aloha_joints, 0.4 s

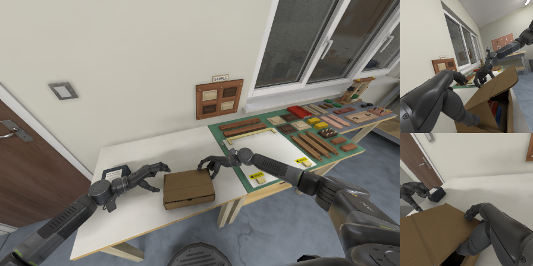R joints 39 45 -64 87 112 -39 1, 423 -91 109, -41 70 -58, 90 42 -11, 66, tips 14 5 124, 24 85 125, 9 86 125, -10 40 66, -21 39 60. L joints 16 48 -40 97 137 -36 -72, 396 105 155, 4 -75 -66, -55 54 -64, 85, tips 16 5 124, 24 -94 125, 6 -94 125, -10 -40 66, -22 -39 59. Torso joints 390. Base. Camera 70 -15 708, 73 -11 -67, -15 -99 0
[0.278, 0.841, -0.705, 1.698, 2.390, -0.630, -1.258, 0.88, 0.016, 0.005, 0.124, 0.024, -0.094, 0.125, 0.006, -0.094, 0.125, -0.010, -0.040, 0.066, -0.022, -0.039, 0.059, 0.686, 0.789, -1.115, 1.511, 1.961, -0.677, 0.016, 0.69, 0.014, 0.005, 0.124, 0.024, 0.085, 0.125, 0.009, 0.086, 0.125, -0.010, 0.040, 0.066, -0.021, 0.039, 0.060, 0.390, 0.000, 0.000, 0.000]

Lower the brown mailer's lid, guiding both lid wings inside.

[0.632, 1.036, -1.127, 1.956, 1.937, -0.293, -0.761, 0.86, 0.015, 0.002, 0.124, 0.023, -0.095, 0.125, 0.006, -0.095, 0.125, -0.010, -0.040, 0.065, -0.021, -0.039, 0.059, 0.697, 0.777, -1.144, 1.501, 1.934, -0.677, 0.060, 0.52, 0.015, 0.013, 0.125, 0.024, 0.080, 0.125, 0.006, 0.082, 0.125, -0.010, 0.040, 0.061, -0.021, 0.039, 0.056, 0.389, 0.000, 0.000, 0.000]
